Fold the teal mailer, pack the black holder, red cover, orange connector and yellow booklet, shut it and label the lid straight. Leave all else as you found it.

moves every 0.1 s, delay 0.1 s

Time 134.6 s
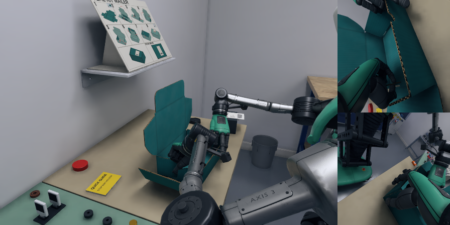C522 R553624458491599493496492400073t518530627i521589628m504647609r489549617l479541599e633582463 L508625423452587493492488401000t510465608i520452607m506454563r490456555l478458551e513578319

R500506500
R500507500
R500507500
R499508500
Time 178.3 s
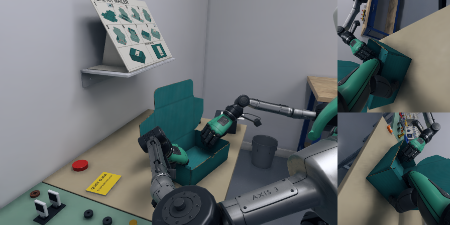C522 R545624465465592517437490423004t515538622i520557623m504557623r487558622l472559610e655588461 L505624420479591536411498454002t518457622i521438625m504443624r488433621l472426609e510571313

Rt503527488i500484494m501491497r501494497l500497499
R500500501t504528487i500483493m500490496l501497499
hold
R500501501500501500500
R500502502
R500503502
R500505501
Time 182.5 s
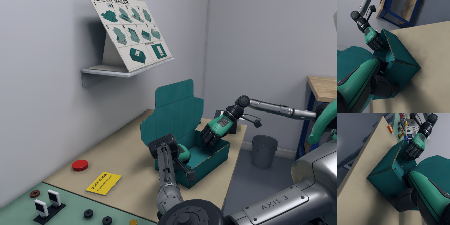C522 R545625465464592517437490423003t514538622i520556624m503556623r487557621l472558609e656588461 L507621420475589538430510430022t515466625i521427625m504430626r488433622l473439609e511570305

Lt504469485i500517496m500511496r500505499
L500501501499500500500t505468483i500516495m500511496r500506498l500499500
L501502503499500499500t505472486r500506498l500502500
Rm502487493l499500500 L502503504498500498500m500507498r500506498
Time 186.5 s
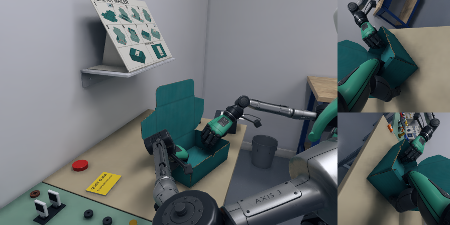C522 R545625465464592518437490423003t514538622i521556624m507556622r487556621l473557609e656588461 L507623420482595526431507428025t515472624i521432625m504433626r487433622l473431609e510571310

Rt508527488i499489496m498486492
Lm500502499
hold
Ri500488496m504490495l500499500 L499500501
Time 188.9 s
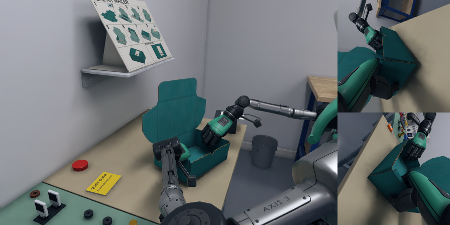C522 R545625466464592518437490423003t515537623i521556624m503555622r488555620l472556608e656588461 L504619423464581546429508430005t518461622i521441623m504440624r487439621l473436609e511570303

L498503502t496501500i500498501m500499500r500501500
L499505501t496503501i500497501r499500500l500501500
L499506501t498501501i500499501m500501500r500499500
L498506501t499498500i500502500
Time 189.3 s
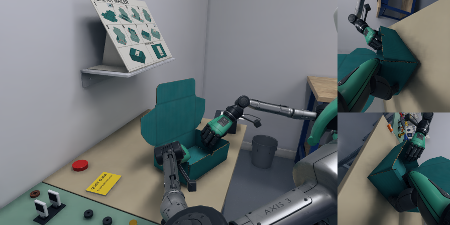C522 R545625465464592518437490423003t515537623i521556624m503555622r488555620l472556608e656588461 L504620423461578550428509431011t514464623i521438625m504438624r487438621l473437609e512570302

L498506500500500501500t500497499r500501500
L499506500t500498500r499500500
L500505500t501500501i500501500
Lt501501501i500499500
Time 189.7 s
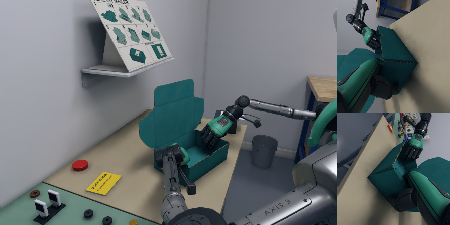C522 R544625465464592518437490423003t515537623i521556624m503555622r488556620l472556608e656588461 L504622423460577550428508431010t514464623i521439625m504439625r487438621l473438609e512571302

Lt501501500r501500500
L499501501m500500501
hold
Lt500501500
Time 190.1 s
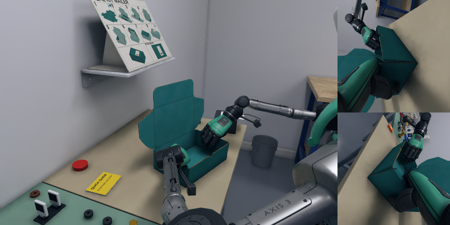C522 R544625465464592518437490423003t515537623i521556624m503555622r488556620l472556608e655588461 L504623423460577550428508431013t515465624i521437625m504438625r488438621l473438609e512571302

Lr500499500
Lm500501499
L499501501t500503500m500500499l500498500
L498503502501501501500
L497504503
Ri499489496r500498499l501498500 L497504503502501502500i500501500
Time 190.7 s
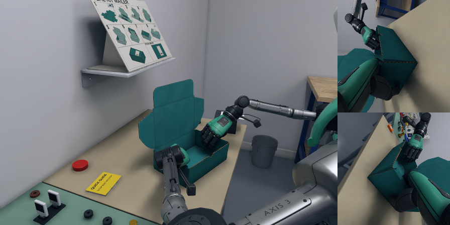C522 R544625465464592518437491423003t515537623i521556624m503555622r488556621l472556608e655588461 L504623424460577550428508431016t515468624i521437625m504438625r488437621l473436609e512572302

L496504503501502502500
L496506503501502502500
L495507503501501502500
L496507502501501501500i500502500
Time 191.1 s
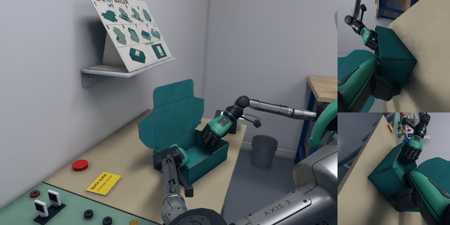C522 R544625465464592518437490423003t515538623i521556625m503556622r487556621l472556609e655588461 L503623425460575553426508433017t515469624i521437626m504438625r488437621l473436609e513572303

L496507501501501501500
hold
hold
Lt500499500i500503499m500502500r500502500l500503500
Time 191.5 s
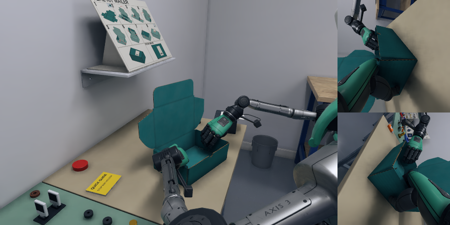C522 R545625465464592518437490423003t515538623i521556625m503556622r487556621l472556609e655588461 L503623425460575553426508433016t515469624i521437626m504438625r488437621l473436609e513573303

Lt500497500i500502499m500504500r500504500l500505500
Lm500504500r500504500l500505500
Lt500501500m500499500r500505500l500504500
Lt501488496i499508498m500503498
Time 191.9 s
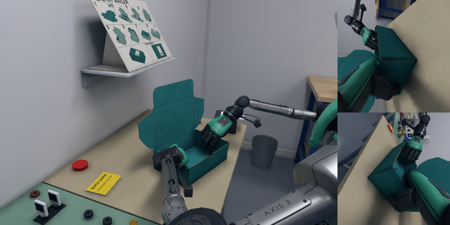C522 R545625465464592518437490423003t515538623i521556625m503556622r487556621l472556609e655588461 L503623425460575553426508433014t515468624i521438625m504440625r488440621l473440609e513573304

Lt503474490i499515495m500507497r500504499
Rt508526488i499488495l501497499 Lt505466484i499519493m501509496r500505498
Li500513494r501505498
Lt504468484i500513495m500507498l500502500
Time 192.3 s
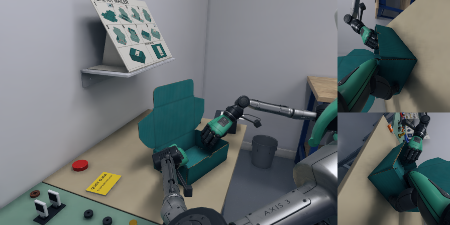C522 R545625465464592518437490423003t515538623i521556625m503556622r487556621l472556609e655588461 L502623425459575552427507432004t515464623i520445624m504444623r487444621l473442609e512572304

hold
Lm500507497l500502499
L499508500l500503499
Li498513494
L499510500
L499512500
L499513500i499515493r500503499
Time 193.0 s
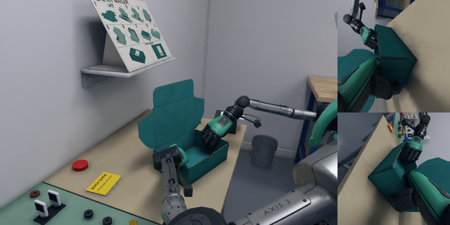C522 R545625465464592518437490423003t515538623i521556625m503556622r487556621l472556609e655588461 L502623425459575552427507432004t515463623i521445624m504445624r488444621l472444609e512572304

L499515500
L499516500
L499518500
hold
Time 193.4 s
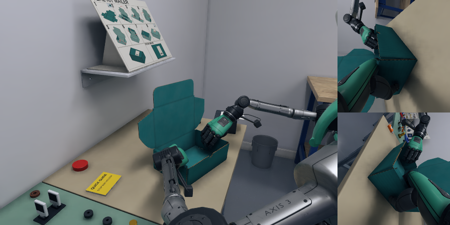C522 R545625465464592518437490423003t515538623i521556625m503556622r487556621l472556609e655588461 L502623425459575552427507432003t515464623i522446624m504445624r488444621l472444609e512573304

hold
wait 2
Rt507526489m502486491r500499500l501496499
hold
hold
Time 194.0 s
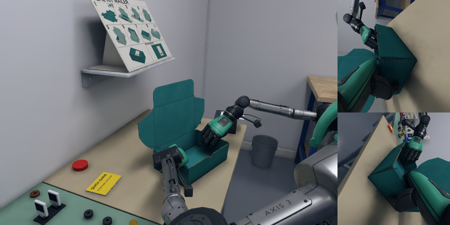C522 R545625465464592518437490423003t515538623i521556625m503555622r487556621l472556609e655588461 L502623425459575552427507432003t515464623i522446624m504445624r488444621l472444609e512573304

Lt502483494i499507497m500503499r500502499l500501500
Rr501498499 Lt500501500i500501500m500501500r500501500l500501500
Li500499500m500499500r500499500l500499500
L498517500t500501500i500498500m500498500r500498500l500498500
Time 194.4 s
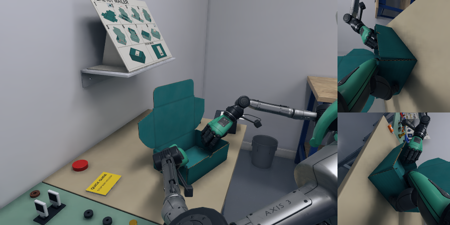C522 R545625465464592518437491423003t514538623i521556625m501555622r487556621l471555609e655588461 L503624425460575552427508432007t514467624i522445624m504444624r488444621l472444609e512573304

Lt501500500i500497500m500497500r500497500l500497500
Lt501501499i500497500m500497500r500496500l500496500
Lt501505500i500493501m500493501r500492500l500493500
Lt501506500i500493501m500493501r500492500l500492500
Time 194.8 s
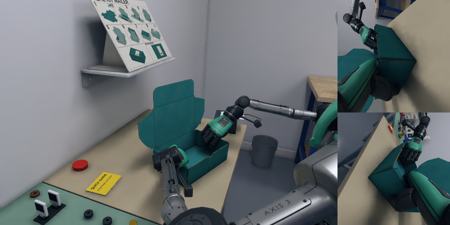C522 R545625465464592518437491423003t514538623i521556625m501555622r487556621l471555609e655588461 L503624425460576552427508432012t514468623i522442624m504441624r488440621l472440609e512573304

Li499494501l500493500
Lt501501501m500497501
Lt500500501
Li500499500
hold
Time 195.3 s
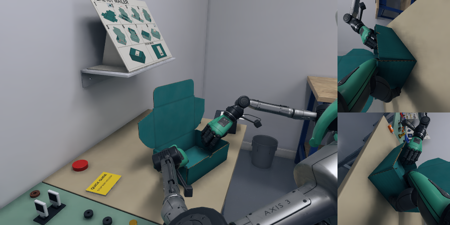C522 R545625465464592518437491423003t514538623i521556625m501555622r487556621l471555609e655588461 L503624425461576552427508433024t515473625i521434625m504434626r488433621l472431609e513573304

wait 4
Rm504485491r500499500
hold
hold
R500506501t503513496i500494498m501492496r500499500l501498499
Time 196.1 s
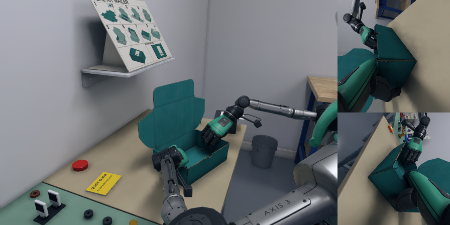C522 R545625465464592518437491423003t515538623i521556625m503555622r487556621l472555609e655588461 L503624425461576552427508433024t515473625i521434625m504434626r488433621l472431609e513573304

R500504501t499500500i500499500m499500500r500500499l499500500 L498513499
R500502501t500499500i500501500m499501500r500501500l499501500 L498512499
R500500501t500499500i500501500m499501500r500502500l500502500 L498511499
R500498501501501502500t500498499i500502499m499501499r500503500l500502500 L498510499
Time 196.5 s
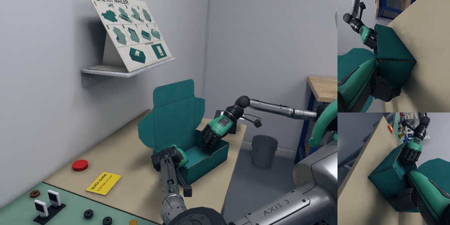C522 R545625465465592518437490423007t514536623i521558625m502557623r487557621l471556609e656588461 L502624425461576552427508433024t515473625i521434625m504434626r488433621l472431609e512573304

R499495501503502504500m499501499l500502500
R498494502505503505500t500499500 L499509499
R498494502506504506500
R498495502506504506500
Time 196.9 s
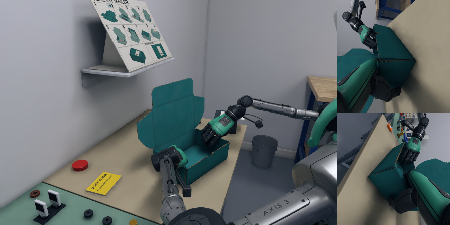C522 R545622465461589523435491424011t514534623i521561624m501560623r487560621l471560609e659588461 L502624425461576552426508433024t515473625i521434625m504434626r488433621l472431609e513573304

R499496503506503507500i499499500m500498499
R498498503506501507500m501498499l500499499
R498500504507500507500m501497499
R498502504507500507500i500498500l500498499
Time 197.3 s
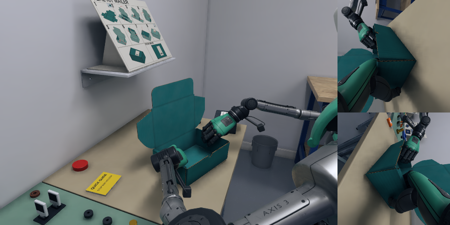C522 R544621466454584531434491425011t514534623i520561625m501560623r487560621l471560609e662588460 L502624425461575553426508433024t515473625i521434625m504434626r488433621l472431609e513573304

R499503504506501506500
R499505503504501504500m500497499
R499507503503500503500
R500509503i500498499m500496499l500498500
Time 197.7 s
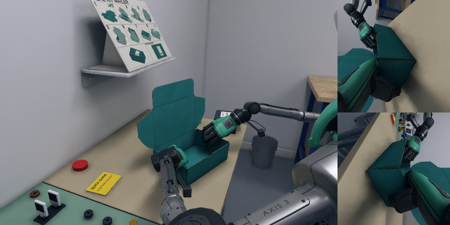C522 R543621466448577537434492425011t514534623i520560625m502560623r487560621l471560608e665589459 L502624425461576553426508433024t515473625i521434625m504434626r488433621l472431609e513573304

R500510503501500501500
R500510502501501501500
R500511502501501501500i501498500
R501511502501500501500
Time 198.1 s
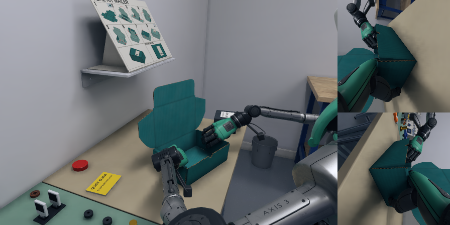C522 R543623467446575539435492425010t514534623i520559624m501559623r487560621l471559609e666590458 L502624425460575552426508433024t515473625i521434625m504434626r488433621l472431609e513573304

R501512502
Rm501497499
hold
Ri499500500m501498499l501499500
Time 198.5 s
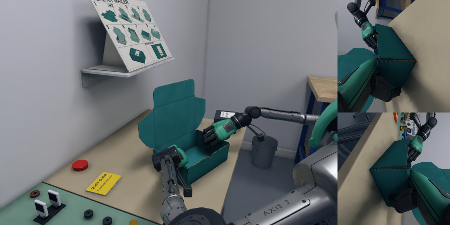C522 R543624467446574539434491425009t514534623i521558625m501558622r487560621l471559609e666590458 L502624425460575552427508433024t515473625i521434625m504434626r488433621l472431609e513573304

hold
Ri500501500
Rt501502501i501497500m502504502r500497501l502500500
Ri501497501m502504503
Rt501502501i500501500m502504502r500496500l501500500
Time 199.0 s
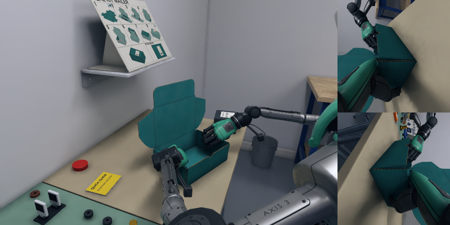C522 R543624467446575539434491425009t514534623i521559625m502559623r487559621l471559609e665590458 L502624425460575552427508433024t515473625i521434625m504434626r488433621l472431609e513573304

Rt501500500i500499500r500499500
Rt502513496i499492497m500497499r501497499
Rt503526488i499484494m500493497r501495498l500499500
Rt505534482i499481491m500491496r501494498
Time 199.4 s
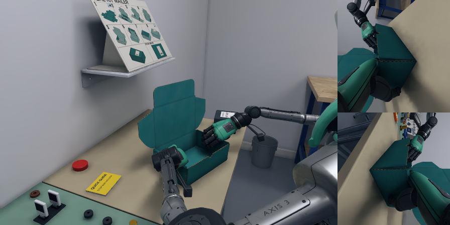C522 R543624467446575539434491425008t515536624i521557625m504562625r487558622l472559609e665590458 L502624425460575552427508433024t515473625i521434625m504434626r488433621l472431609e513573304

Rl501498500
Rt504533483i497481492m500494498
Ri494482492
Rl500498499
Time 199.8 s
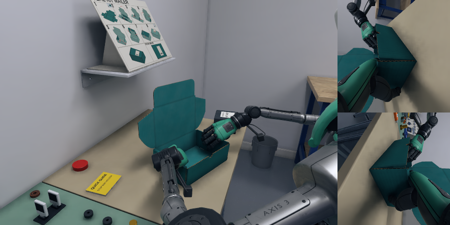C522 R543624467446575539434492426003t516538623i526556625m504558623r487557622l473559609e665590458 L502624425460575552427508433024t515473625i521434625m504434626r488433621l472431609e513573304

Ri497481491
R500511503
R500512503
R501514503
R501516503
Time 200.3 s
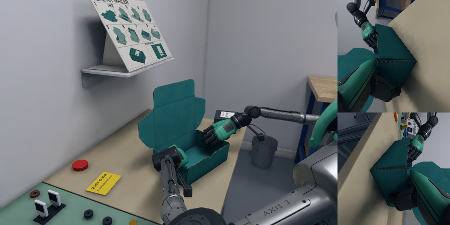C522 R543624467447575539434492426003t515538623i516556625m504558623r487557622l472559609e665590458 L502624425460575552427508433024t515473625i521434625m504434626r488433621l472431609e513573304

R501518503
R500520503
hold
R501520503 L498510500
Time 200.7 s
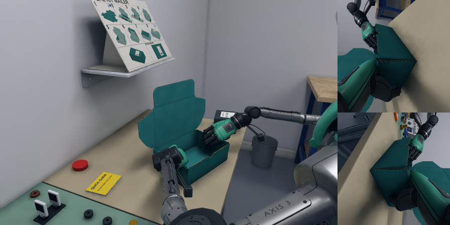C522 R543624467447575539433492426003t514538623i517556625m504557623r487557622l472559609e665591458 L503624425460575552427508432024t515473625i521434625m504434626r488433621l472431609e513573304

hold
hold
Rt503518493i503490496m500497499r500497499l501499500
Rt501500500i500499500m500499500r500499500l500499500
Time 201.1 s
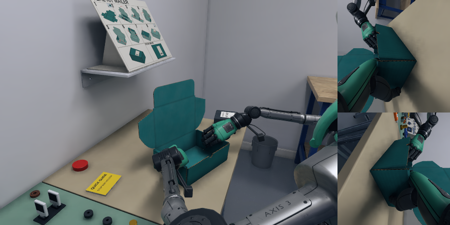C522 R543624467447575539433492426003t514538623i517556625m504558623r487558622l472559609e665591458 L503624425460575552427508432024t515473625i521434625m504434626r488433621l472431609e513573304

Rt500499500i499501500m500501500r500501500l500501500
Rt500499500i499502500m500502500r500502500l500502500
Rt501499500i499502500m500503500r500503500l500503500
Rt501499500i499503500m500503500r500503500l500503500
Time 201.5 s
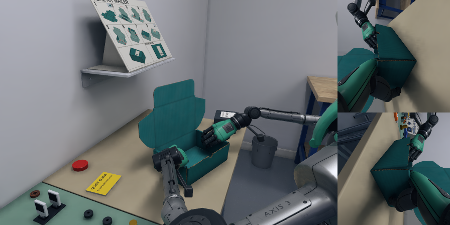C522 R543625467447576539433491426008t513535624i516558625m503559624r487559622l471560609e665591458 L503624425460575552427508432024t515473625i521434625m504434626r488433621l472431609e513573304

Rt501492500i501506500m500507501r500508500l500508500
Rt501491500i503506500r500506499l501507500
Rt501494500m500503501
Ri503502500
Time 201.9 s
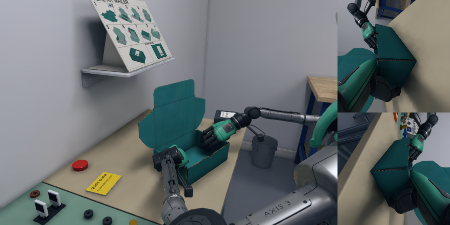C522 R543625466448576538433491426023t514528624i518565625m503566625r487566622l472568609e665591458 L503624425460575552427508432024t515473625i521434625m504434626r488433621l472431609e513573304

Rm501500500
hold
hold
hold
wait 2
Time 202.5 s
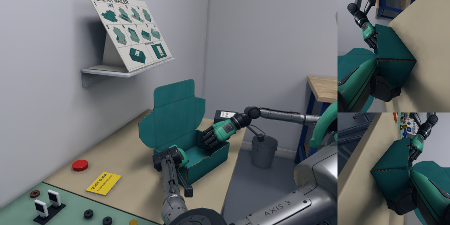C522 R543625466447576538433491426024t515527624i520566625m504566625r487567621l472569609e665591458 L503624425460575552427508432024t515473625i521434625m504434626r488433621l472431609e513573304

hold
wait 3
R500516503t500504500i501496500m500496500r500495500l500495500 L498509500t500494500i500504500m500506500r500504500l500506500
R500514502
R501513502i500496500m500496500r500495500l500495500 L498508500t500494500i500504500m500506500r500504500l500506500
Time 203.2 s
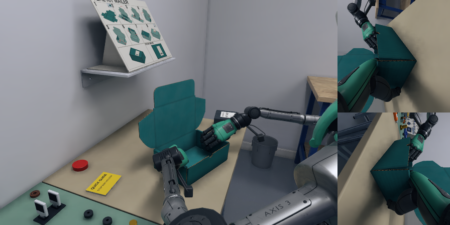C522 R543625466447576538433491426022t515528624i521565625m504565625r487566621l472568609e665591458 L503624425460575552427508432022t515472625i521435625m504435626r488434621l472433609e513573304

R501511502t500503500i500496500m500496500r501495500l500495500 L498507499t500495500i500504500m500506500r500504500l500506500
R500510501i500496500m500496500r500495500l500495500 L498506499t500495500i500504500m500506500r500504500l500506500
R500508501t500503500i500496500m500496500r500495500l501495500 L499506499t500500499i500505500m500506499r500504500l500506500
R501507500t500503500i500496500m500496500r500495500l501495500 L499505499t500501499i500505500m500501499r500504500l500506500
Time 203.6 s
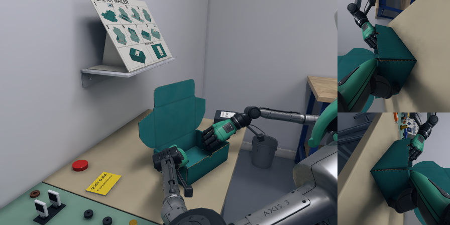C522 R543625467447576538434492426012t515532624i521559625m504560625r487559621l472560609e665591458 L503624425460575552427508432010t515466625i521440625m504443626r488440621l472441609e513573304

R501506500t500503500i500495500m500496500r501500500l500495500 L499504499i500505500r500504500l500501500
R499506501502498502500t500503500i500495500m500495500l500500499 Li500505500r500504500
R498506502502497502500t500501500i500499500m499500500r500498499l501499500 L499504498502499501500t500496499i500502499m500502499r500507500l501503499
R495506504502496502500t501507498i499497498m500500499r500499499 L499505497501497501500t501491498i500504498m500503499r500501500l500502499
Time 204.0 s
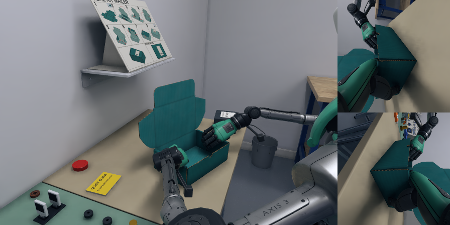C522 R543625466446575538435492425007t515534624i521556626m504556626r488557622l472557609e665591458 L503624425460575553426507433008t515468624i521445626m504444625r488444622l472443610e513573304

R491506507502494501500t501513496i499495497m500498498r500498499 L499505496501495501500t501486496i499506497m501504499r500503499
R487506509502492501500t501514495i499494497l500498499 L498505495501493501500t501486495i499507497r500504498l501502499
R485506509501490502500i500493498m500496499r500499500 L499505495501492501500m500504498
R484506510501490502500t500513496 L500505495501491501500t501486496l501502500e503501492
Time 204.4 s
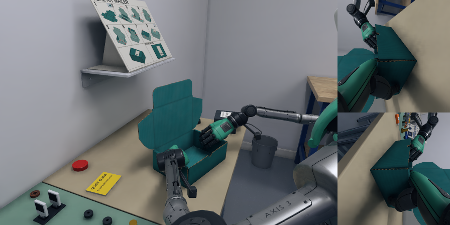C522 R539625468443575535441492420005t516535624i521555625m504556625r488556621l473556609e659590459 L502624424455575549432507427005t515466624i521446625m504445625r487445622l472444609e513573302

R484506510501489502500l500499500 L500505495502490501500l500501500
R483505510501489502500 L500505495502490501500
R482505510500489502500r500498499 L500505496501490501500l500502499
R482505509500489502500 L500505497501490501500
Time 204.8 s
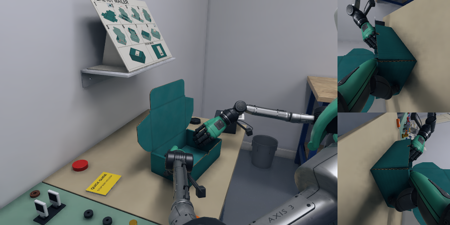C522 R533625470439575527451492413005t516535624i521555625m504556625r488556621l473557609e652590459 L502624422449575543441507419005t515466624i521446625m504445625r487445622l472444610e514574300

R483505509501489502500 L500505497501491501500
R486505507501491502500 L500505497501492501500
R488505506500493502500 L500505498501493501500
R491505505500494502500 L500504498502495501500
